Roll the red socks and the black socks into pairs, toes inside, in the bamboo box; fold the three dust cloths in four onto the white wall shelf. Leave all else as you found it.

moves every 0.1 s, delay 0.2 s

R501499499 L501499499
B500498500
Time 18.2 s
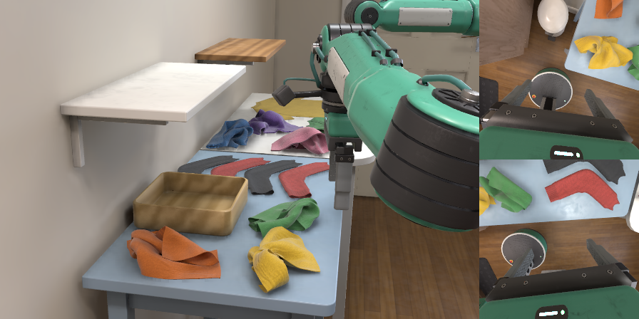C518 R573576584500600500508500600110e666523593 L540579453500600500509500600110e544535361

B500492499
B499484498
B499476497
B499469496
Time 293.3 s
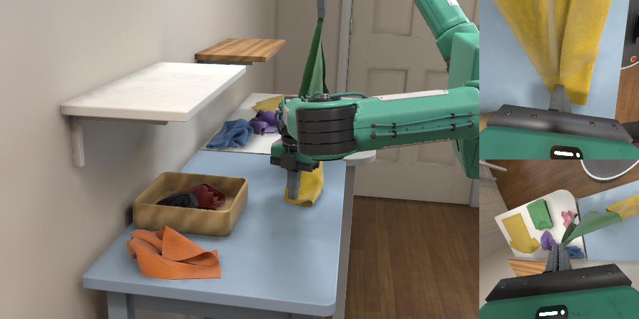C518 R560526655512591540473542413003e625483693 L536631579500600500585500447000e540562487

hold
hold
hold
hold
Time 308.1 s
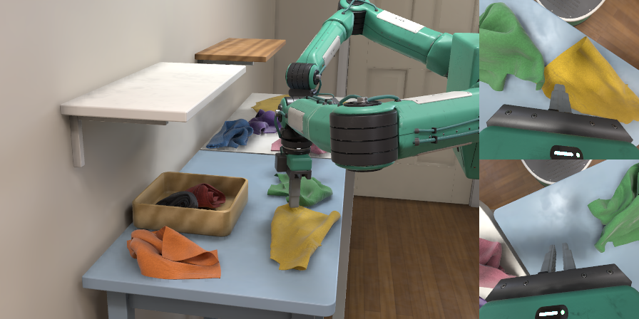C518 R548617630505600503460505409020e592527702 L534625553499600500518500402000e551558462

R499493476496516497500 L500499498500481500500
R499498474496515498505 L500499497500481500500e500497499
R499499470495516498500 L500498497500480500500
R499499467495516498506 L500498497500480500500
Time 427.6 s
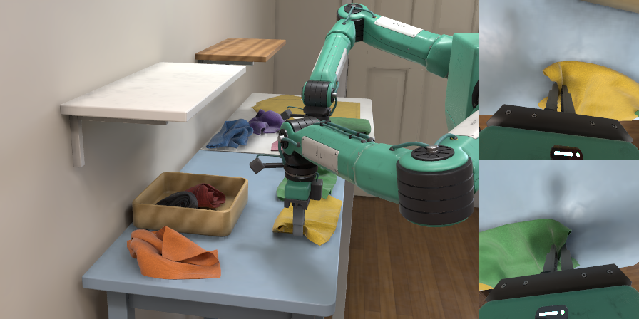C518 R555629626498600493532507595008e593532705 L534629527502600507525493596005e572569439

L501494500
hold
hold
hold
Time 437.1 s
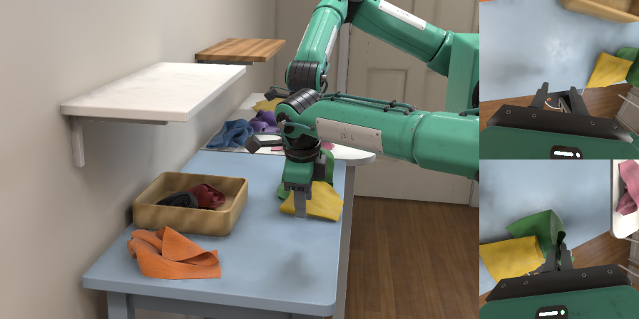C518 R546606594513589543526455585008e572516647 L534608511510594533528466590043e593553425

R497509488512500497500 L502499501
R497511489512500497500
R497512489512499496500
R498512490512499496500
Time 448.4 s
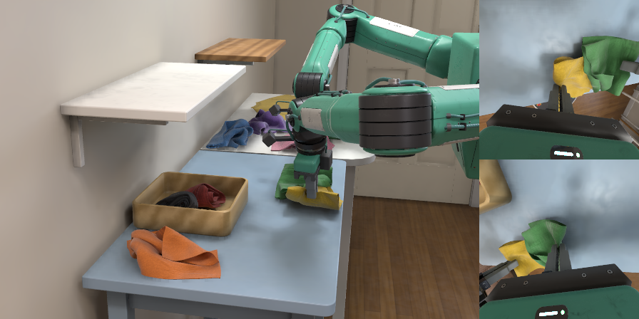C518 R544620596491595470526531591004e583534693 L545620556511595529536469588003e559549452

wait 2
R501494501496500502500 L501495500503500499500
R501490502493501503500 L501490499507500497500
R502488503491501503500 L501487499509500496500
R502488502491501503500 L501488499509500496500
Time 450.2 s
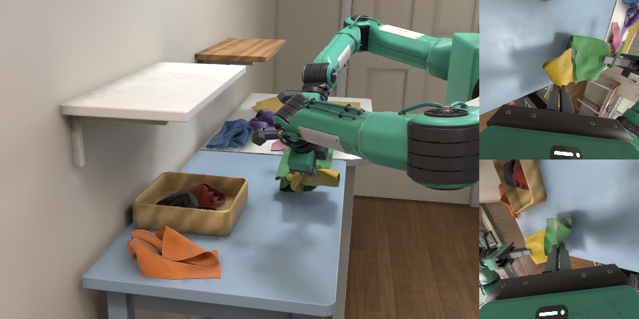C518 R545604599477571433522571567004e601544715 L544603554526571566527429565003e574555437

hold
hold
hold
hold
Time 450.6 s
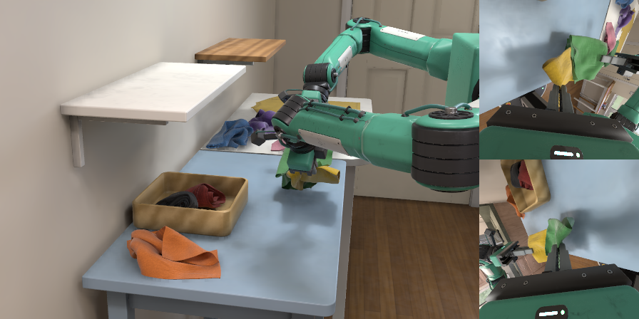C518 R545603599476569432522572565004e602544716 L544603553527569567526428564003e575556436

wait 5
R501487500 L501487500500499501500
R501474499501500501500 L500475500
R501468499 L500468499500499502500
R501468498501499501500 L499469498
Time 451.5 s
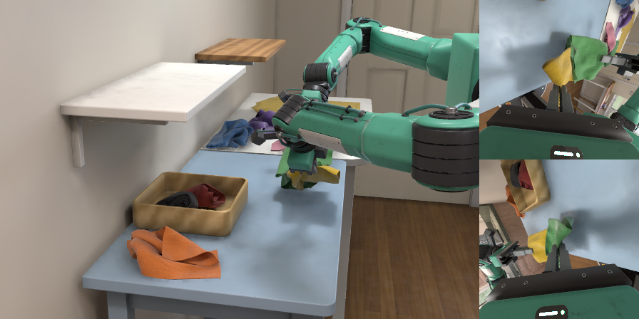C518 R545598599476569432522572566004e602542716 L544598553526569567526428564003e576554436

R499469499e501488498 L499469498500499501500
R499469498500499501500e501486497 L498469499499498501500
R499468498 L498468499500498502500
R499468498500500502500 L498468498
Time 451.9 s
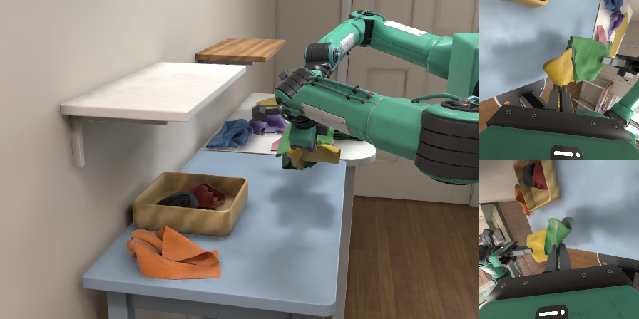C518 R544587598476570433521571567004e603536716 L543587553524570567526429565003e577551435

R498468498 L498467498500499501500e499489502
R498468498501500501500 L498468498499499501500e498488503
R497467498501499501500 L497467498500499502500e498487504
R496465497 L496466497500499502500
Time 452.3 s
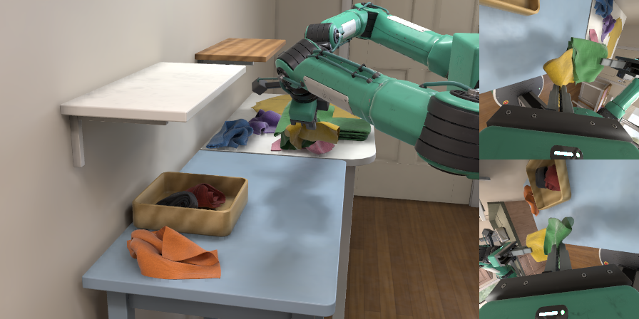C518 R543574597475570433519571567004e604531714 L542573552521571568526429566003e577547435

R496464496500500501500 L495464497500499501500
R495464496501500501500e497485491 L493464497500499501500
R493462496e496484490 L492463497500499501500
R492463496500499502500e495486489 L491463497500499502500
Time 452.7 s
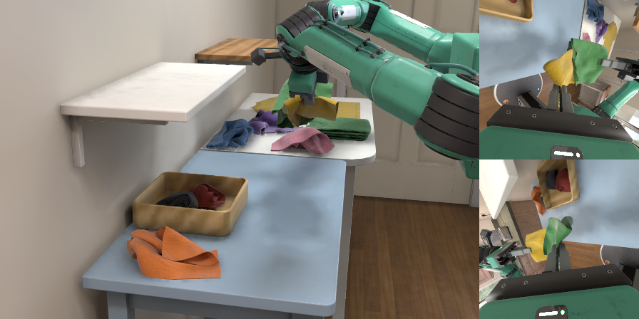C518 R541559596474570434518571568004e603525711 L540559550518571568527430566003e576542437

R491465497 L490465496500498502500
R490468497500500501500 L489467497
R489470496501500501500 L488470497500499501500
R488474496 L487475497500499501500
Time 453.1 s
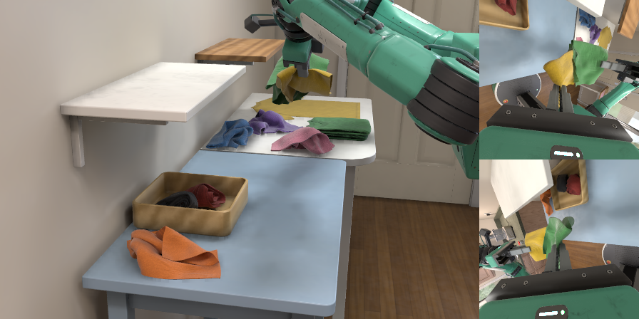C518 R536543594473571434517570569004e601519707 L534542548515572568527431567003e574537439

R486476497500500502500 L485477497500499502500e494488509
R484479497500500502500 L483479497500498502500
R480480498 L479480498
R477481498501499501500e487493482 L476481498500499501500
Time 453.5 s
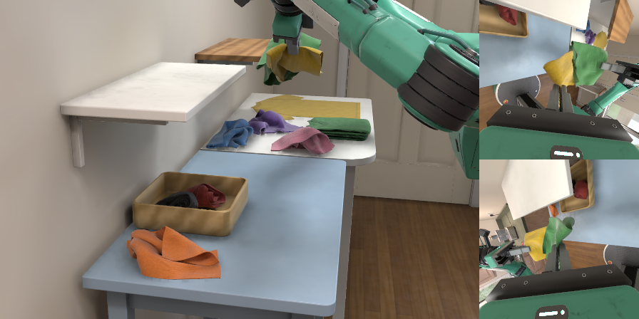C518 R530534592472571435515570570004e598516702 L529534547513572568527431567003e572533443

R474484498 L473483499499499501500
R473485498501500502500 L472485499499498502500
R472489499 L471489499
R472492499 L471493499500499502500
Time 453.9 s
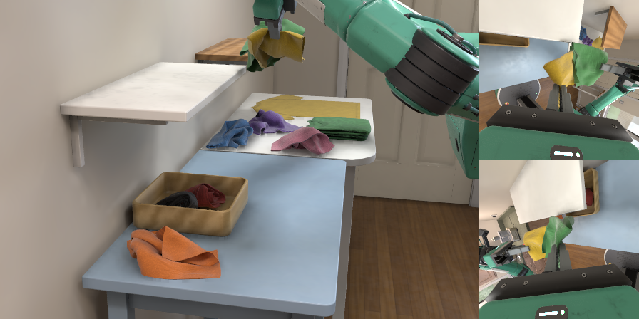C518 R520527591473572436514569571004e592513694 L518526546511573568527432568003e567529449

R471496500500500501500 L471496500e489495516
R471498500 L471498500
R470499500 L470498500
R469499500e484504476 L468500500
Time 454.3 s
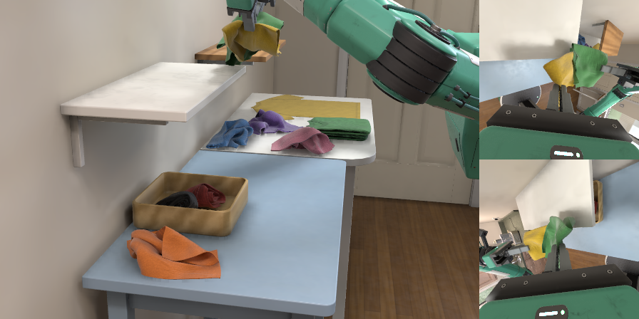C518 R505524590472572436513569572004e586514686 L503524545509573568528433569003e562527456

R469500500e484503474 L467500501
R469500501 L468500502
R471500502 L471500502
R472500502 L473500502
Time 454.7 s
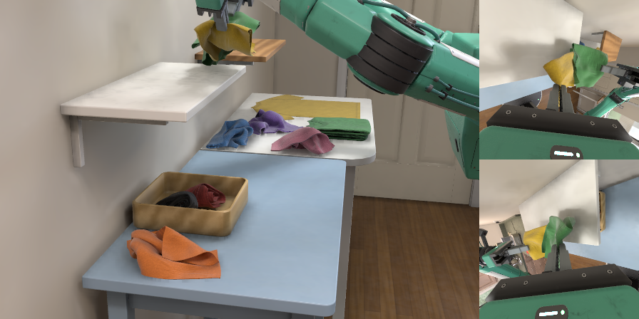C518 R491524590472572436513569572004e580516675 L488524544509573568527433569003e556526465

R473502502 L473501503e486495530
R473504503 L473503504e486496533
R474507504 L474506504e486498534
R476509504 L475509504
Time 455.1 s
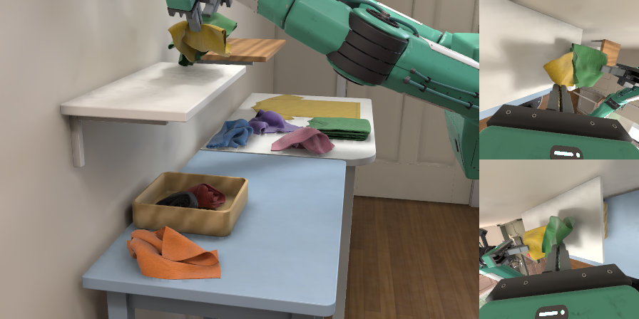C518 R480525590472572436513569572004e574518663 L477525545509573568527432568003e550524477

R481510503 L481510503
R488510502 L489509502
R496506501 L496505501
hold
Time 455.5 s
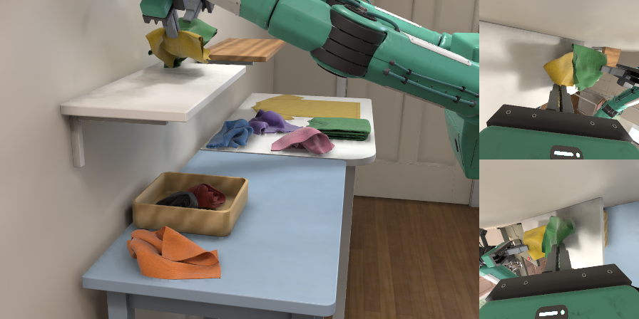C518 R470529591472572436513569572004e570522652 L467529546509573568527433569003e546525487

hold
hold
hold
hold
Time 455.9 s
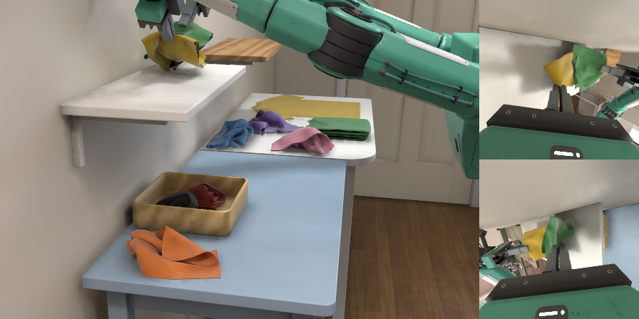C518 R469530591471572437513569572004e570522652 L466530546509573568527433569003e546525487

hold
R504499501
hold
hold
L502499501
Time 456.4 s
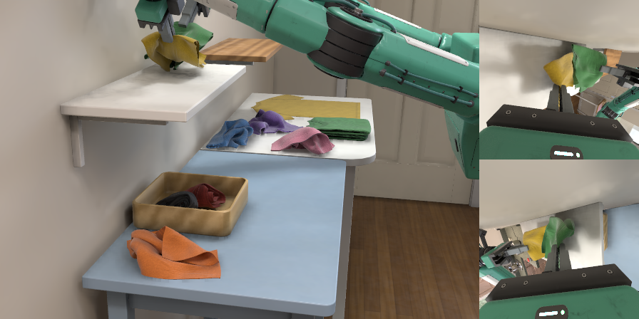C518 R470530591471572437513569572004e570522653 L466530546509573568527433569003e546525487

hold
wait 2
R503505501499500500500 L503505501
R504511501 L503510501500499499500
R503513502499500499500 L502513500
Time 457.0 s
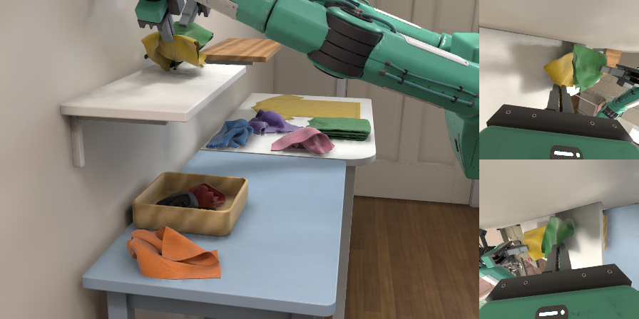C518 R470532591471571436513569571004e570522653 L467532546509573568527433569003e546525486

R504512502 L503512500500500499500
R505511500499500499500 L504511499501500499500
R505510501 L505510500501500499500
R506509501499500499500 L505509499500500499500
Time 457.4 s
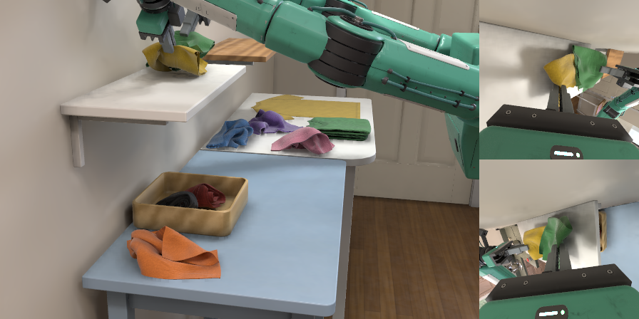C518 R471538591472571436514569571004e570525658 L467537546510572569526432568003e546529483

R507509501 L506509499500501499500
R507508501499500499500 L507508499500500499500
R508508501 L508508498500500498500
R510506500499499499500 L509506498e502503494
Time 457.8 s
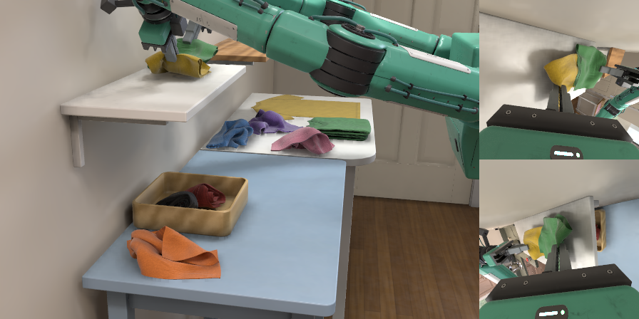C518 R473542591473571435515570570004e570528663 L469541545511572569525431568003e546532479

R509506501 L509506498e501504494
R509506501499500499500 L508505498501500499500e502504494
R508506500499500499500 L508506499
R508504501 L507505498500500499500
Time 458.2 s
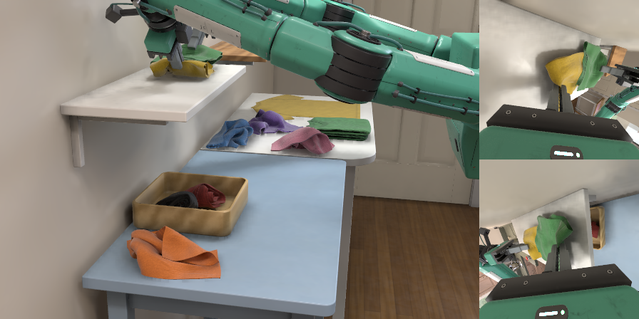C518 R476545591475571434516570569004e571529667 L472544544513571569523430568003e548533475

R508504500499500499500 L508504498500500498500
R508503500499500499500 L508503499
R508503500 L507503499
R506501501 L505502500
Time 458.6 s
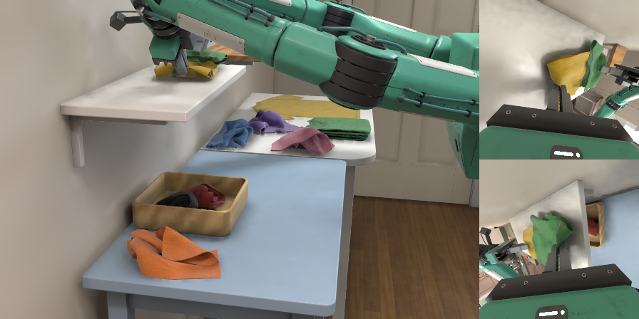C518 R478547591476570433517571569004e572530671 L474546543514571569522430568003e549535471

R503500501499500500500
L502498501
hold
hold
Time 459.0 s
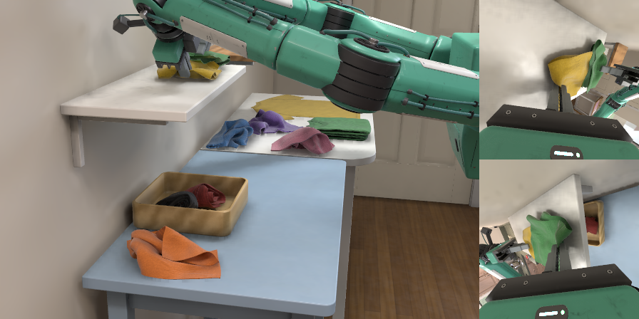C518 R479548591476570433517571568004e572531672 L475547543514571569522430568003e550535470

hold
R502498501
R501498501
hold
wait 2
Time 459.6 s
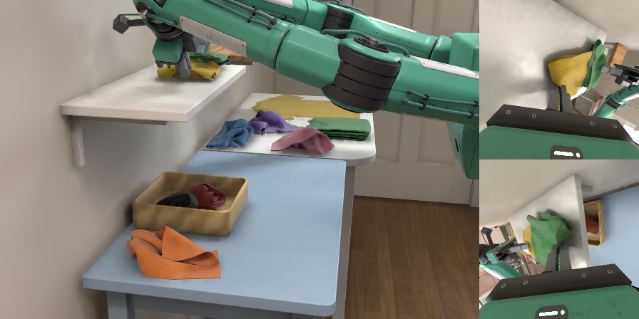C518 R479547591476570433517571568004e572531672 L475547543514571569522430567003e550535470

R502501502
R502503502500500500512 L502500501500500500512
R502501501 L502498502
R502497499500500500508 L502495504500500500515
R502494499 L502493502
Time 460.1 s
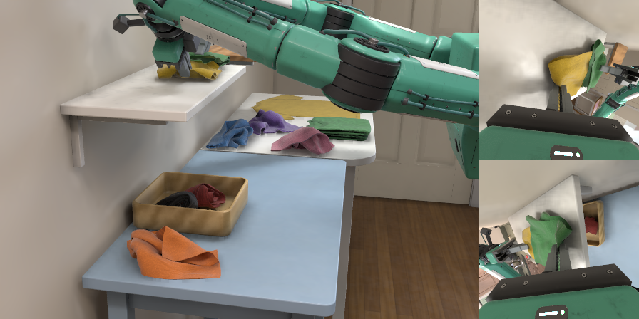C518 R479548591476570433517571568016e572531672 L475547543514571569522430567015e550536470

R503493503 L502493499
R504492510 L499492492
R505490516e504495506 L498490487
R507489518 L498488485
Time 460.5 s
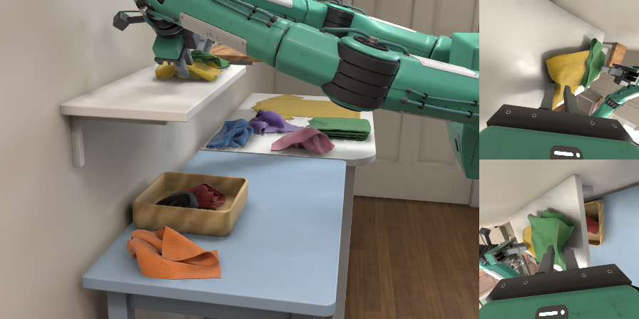C518 R479546591476570433517571568020e573530673 L475545543514571569522429567019e550534471

R509487516500500500503 L500487484500501500504
R513486512498502497500 L505485485498504500500
R517482511496504493500 L510483486496507499505
R525480509495505491500 L518482487495509499500
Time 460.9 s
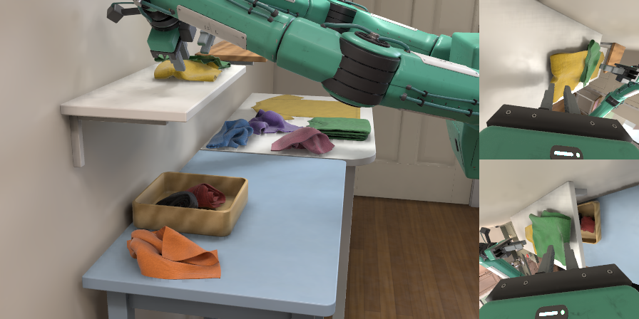C518 R482541598476570433519572567023e576527678 L474539535516571568524430567023e550532472

R530480508495505491500 L525482486495510499500
R533484504494505491500 L529485485495509499500e506489495
R532488501495504492503 L528490485496509499500
R521494501497503494500 L519494490
